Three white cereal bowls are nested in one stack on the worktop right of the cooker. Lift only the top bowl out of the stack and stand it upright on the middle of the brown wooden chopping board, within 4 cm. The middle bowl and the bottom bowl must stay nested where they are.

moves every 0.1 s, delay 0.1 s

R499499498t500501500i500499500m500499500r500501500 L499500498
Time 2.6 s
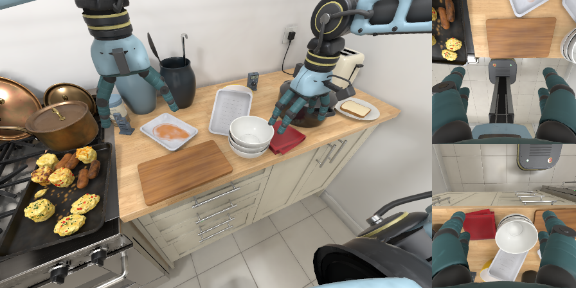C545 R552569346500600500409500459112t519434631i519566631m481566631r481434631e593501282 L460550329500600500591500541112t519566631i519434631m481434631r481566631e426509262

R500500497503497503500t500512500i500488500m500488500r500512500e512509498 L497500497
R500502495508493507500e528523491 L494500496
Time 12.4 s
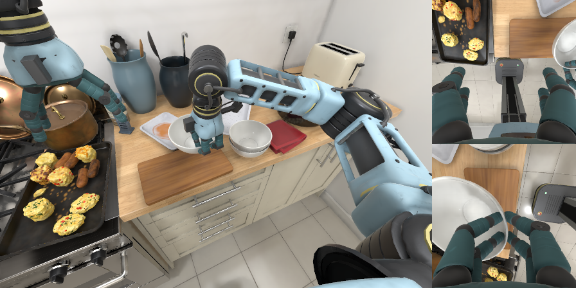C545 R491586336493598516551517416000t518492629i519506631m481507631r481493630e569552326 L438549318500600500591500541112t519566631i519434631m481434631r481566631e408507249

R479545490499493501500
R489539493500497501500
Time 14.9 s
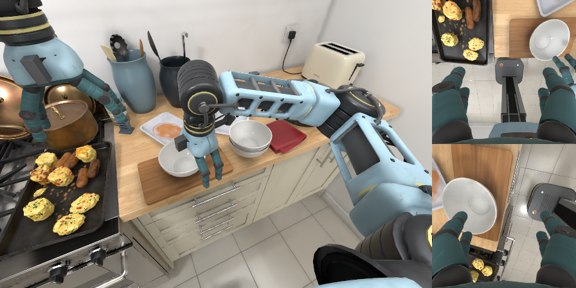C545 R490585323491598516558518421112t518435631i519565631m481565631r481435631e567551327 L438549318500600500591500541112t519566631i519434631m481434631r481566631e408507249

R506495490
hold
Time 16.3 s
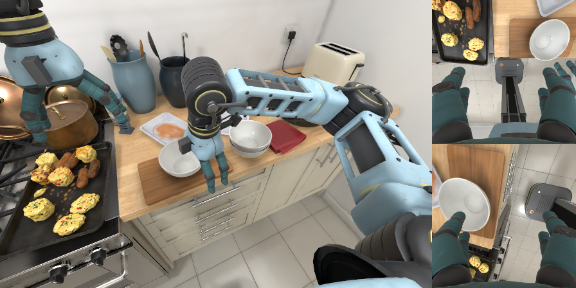C545 R491584321492599515558517420112t518434631i519566631m481566631r481434631e568550326 L438549318500600500591500541112t519566631i519434631m481434631r481566631e408507249

done
